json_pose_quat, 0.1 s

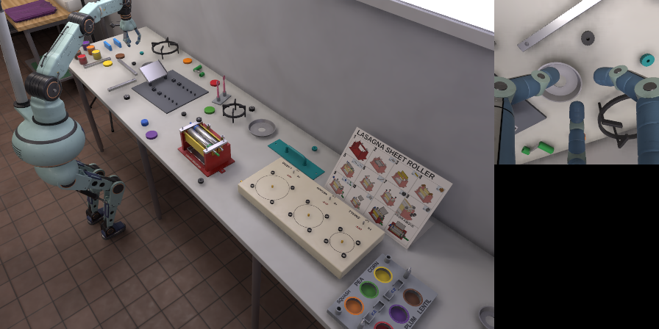R 603 252 161, 0 0 -100, 91 42 0, 42, tips 0 -29 147, 25 15 146, -25 15 146. Base. Camera -477 -1808 1250, 51 51 -69, 70 -71 0
{"arm": {"position": [0.603, 0.252, 0.161], "rotation": [0.000, 0.540, 0.841, -0.002], "gripper": 0.042, "thumb": [0.000, -0.029, 0.147], "index": [0.025, 0.015, 0.146], "middle": [-0.025, 0.015, 0.146]}, "base": [0.000, 0.000, 0.000]}

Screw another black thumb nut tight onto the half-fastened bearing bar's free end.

{"arm": {"position": [0.604, 0.252, 0.160], "thumb": [0.000, -0.029, 0.146]}, "base": [0.001, 0.013, 0.000]}
